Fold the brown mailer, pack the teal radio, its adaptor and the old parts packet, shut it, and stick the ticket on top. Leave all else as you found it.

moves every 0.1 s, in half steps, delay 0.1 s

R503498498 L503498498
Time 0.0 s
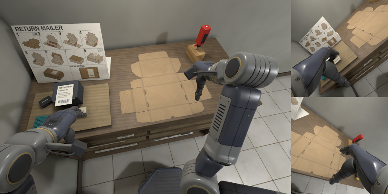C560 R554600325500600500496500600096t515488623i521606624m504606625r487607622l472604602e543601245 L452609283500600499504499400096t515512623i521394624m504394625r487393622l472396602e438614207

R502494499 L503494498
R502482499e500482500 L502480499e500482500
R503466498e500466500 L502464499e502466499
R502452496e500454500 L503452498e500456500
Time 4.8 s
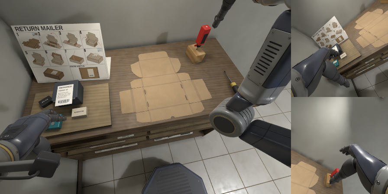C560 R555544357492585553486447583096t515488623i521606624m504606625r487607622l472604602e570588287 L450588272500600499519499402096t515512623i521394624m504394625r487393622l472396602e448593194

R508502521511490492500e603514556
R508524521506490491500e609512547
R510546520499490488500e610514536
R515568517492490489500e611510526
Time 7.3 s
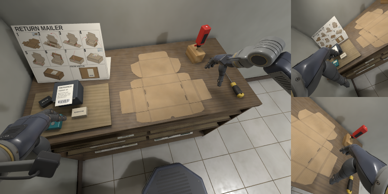C560 R589620353502600492481509598096t515488623i521606624m504606625r487607622l472604602e656593291 L450588273500600499519499402096t515512623i521394624m504394625r487393622l472396602e448593195

R508568541 L534558577
R507576547e488520497 L537564587497500500500
R509574546 L537562584497500500500
R509572543 L537562582e503514558
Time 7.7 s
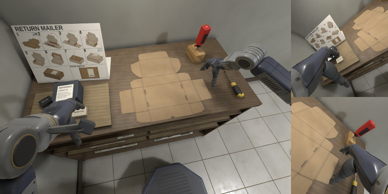C560 R590636363502600491481509598096t515488623i521606624m504606625r487607622l472604602e653598290 L457602291501600496519496402096t515512623i521394624m504394625r487393622l472396602e448597207

R508558534 L537562582500500500500e505514558
R503530515 L536562583e508514561
L536562583500500500500
L534562584
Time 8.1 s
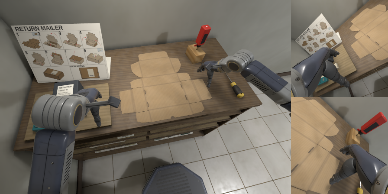C560 R591644368502600491481509598096t515488623i521606624m504606625r487607622l472604602e651600290 L465616309501600495519494402096t515512623i521394624m504394625r487393622l472396602e450600220

L535562586500500500500
R502498499 L537564584498500501500
L536564583e522504568
L534562584500500500500e525500568
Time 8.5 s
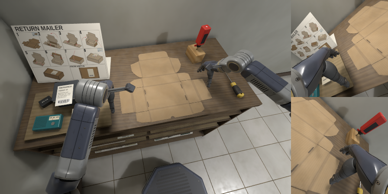C560 R591644368502600492481509598096t515488623i521606624m504606625r487607622l472604602e651600290 L473630328501600493519493402096t515512623i521394624m504394625r487393622l472396602e454602235

L534562584e530500572
L534562584500498500500e537498574
L527550567500498500500
L515524534500500500500
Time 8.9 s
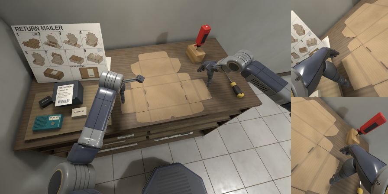C560 R591644368502600492481509598096t515488623i521606624m504606625r487607622l472604602e651600290 L480643345501600491519491402096t515512623i521394624m504394625r487393622l472396602e461602249

hold
hold
hold
hold
